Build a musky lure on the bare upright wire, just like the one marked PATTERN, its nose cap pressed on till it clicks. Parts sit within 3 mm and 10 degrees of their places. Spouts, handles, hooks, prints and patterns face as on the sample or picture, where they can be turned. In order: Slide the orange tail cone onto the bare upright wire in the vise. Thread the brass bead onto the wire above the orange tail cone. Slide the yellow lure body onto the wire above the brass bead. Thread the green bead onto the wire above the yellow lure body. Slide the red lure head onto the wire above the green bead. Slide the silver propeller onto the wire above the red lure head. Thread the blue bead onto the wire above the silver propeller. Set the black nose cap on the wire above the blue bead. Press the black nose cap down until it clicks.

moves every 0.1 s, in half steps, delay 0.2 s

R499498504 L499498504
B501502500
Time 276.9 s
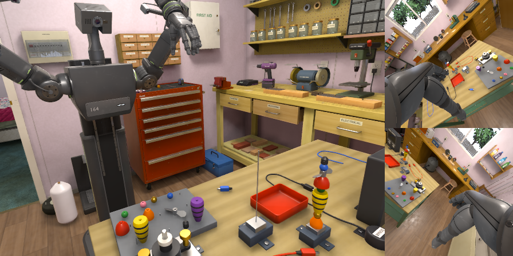C518 R387497386500600500556500417081t513490603i518589604m503590605r489590602l476588586e314476444 L487502436500600500444500583080t513510603i518411604m503410605r489410602l476412586e483470530

B505507501
L501500502 B511515503
B516523505
B521530506
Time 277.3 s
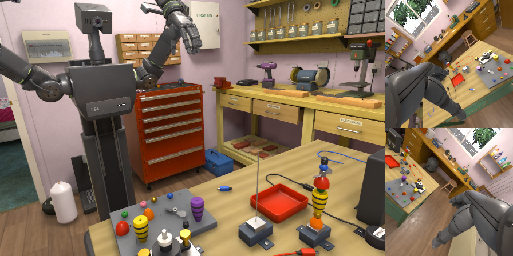C518 R388496386500600500556500417081t513490603i518589604m503590605r489590602l476588586e315476444 L488501436500600500444500583080t513510603i518411604m503410605r489410602l476412586e484470530

B525537507
B529543508
B533548509
B536551510
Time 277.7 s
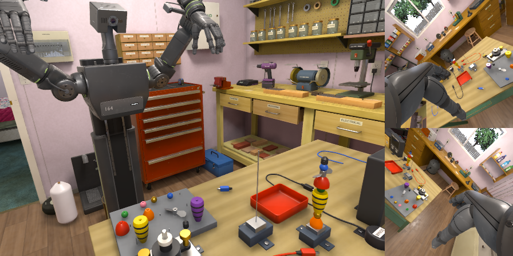C518 R409497386500600500558500418081t513490603i518589604m503590605r489590602l476588586e331476443 L508502438500600500442500582080t513510603i518411604m503410605r489410602l476412586e499470532

B538555511
B540558511
B541560511
B541560511
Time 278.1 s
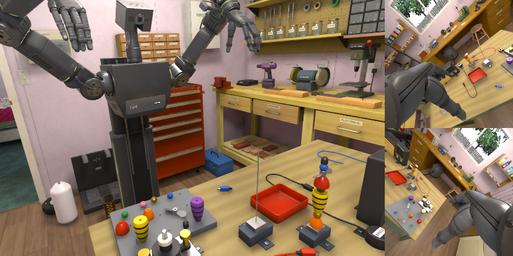C518 R439497386500600500560500420081t513490603i518589604m503590605r489590602l476588586e359476441 L537502441500600500440500580080t513510603i518411604m503410605r489410602l476412586e524470535

B540559512
B540557511
B538555511
B536552510
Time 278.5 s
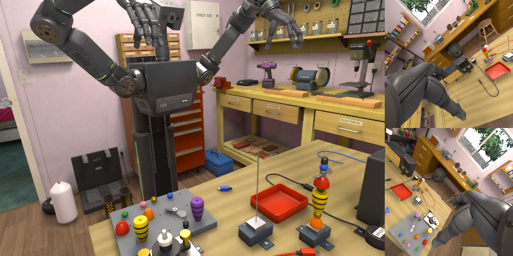C518 R475497389500600500563500422081t513490603i518589604m503590605r489590602l476588586e392476441 L570502447500600500437500578080t513510603i518411604m503410605r489410602l476412586e554470540

B532547509
R497498503 B529542508
B525536507
B520529506
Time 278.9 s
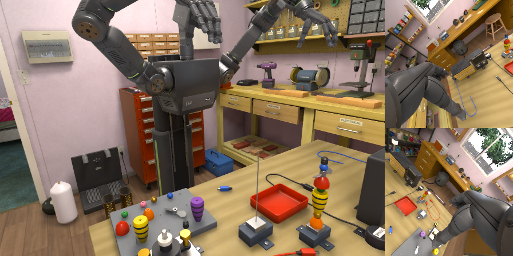C518 R505497391500600500565500424081t513490603i518589604m503590605r489590602l476588586e421476441 L599502452500600500435500576080t513510603i518411604m503410605r489410602l476412586e580470545

B515521504
B510514503
B505507501
hold
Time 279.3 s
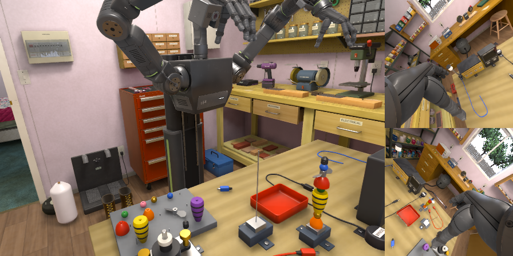C518 R521496393499600500566500425081t513490603i518589604m503590605r489590602l476588586e438476441 L614502455500600500434500575080t513510603i518411604m503410605r489410602l476412586e596470548

hold
hold
hold
hold
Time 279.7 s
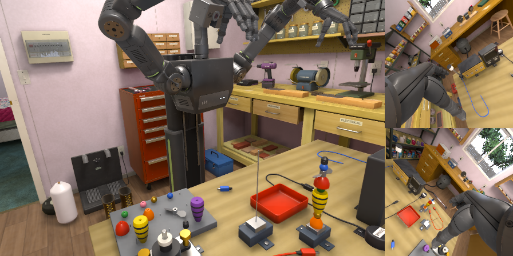C518 R521496393500600500566500425081t513490603i518589604m503590605r489590602l476588586e441476441 L614501455500600500434500575080t513510603i518411604m503410605r489410602l476412586e598470548

hold
hold
hold
hold
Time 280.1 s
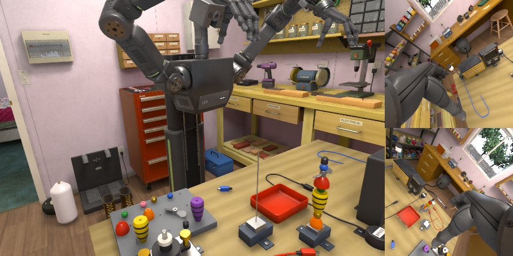C518 R521497393500600500566500425081t513490603i518589604m503590605r489590602l476588586e441476441 L614502455500600500434500575080t513510603i518411604m503410605r489410602l476412586e598470548

hold
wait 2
Ri499500500m500489500r500496501
Ri497500500m500467492r500476499l501487505
Ri496500500m501452473r501449481l504461502
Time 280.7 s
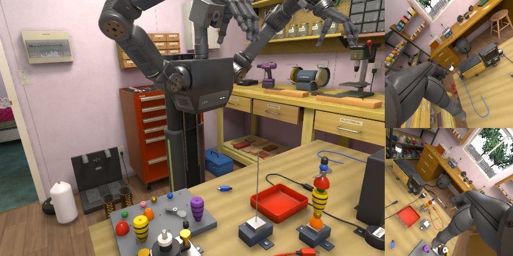C518 R521497393500600500566500425081t513490603i518589604m503589605r489590602l476588586e441476441 L614502455500600500434500575080t513510603i518411604m503410605r489410602l476412586e598470548

Ri496500500m502460461r502450459l506446481
Rm502479465r503470456l505459462
Rm501494481r502492471l503483463
hold
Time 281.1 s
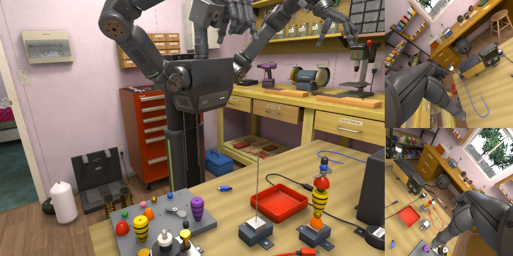C518 R521497393500600500566500425062t513490603i514589604m505539575r491536575l481540580e441476441 L614502455500600500434500575080t513510603i518411604m503410605r489410602l476412586e598470548

Rr500500496l500500496
Rl500500498
R499508502502498499500r500500499
R501524498507498496500e494528476
R498546491513496491500e486556454
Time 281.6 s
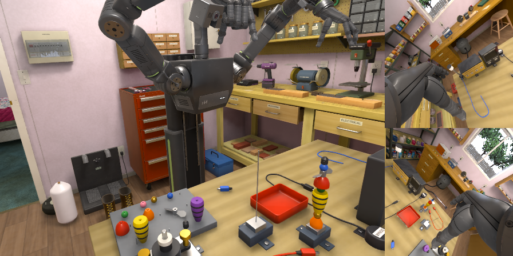C518 R521497393500600500566500425060t513489603i513588604m505537563r492534556l482532552e441476441 L614502455500600500434500575080t513510603i518411604m503410605r489410602l476412586e598470548

R490568483519496485500e474590437
R475586472522500479500e459622432
R451598461524508474500e440652440
R416604452523520469500e426668459
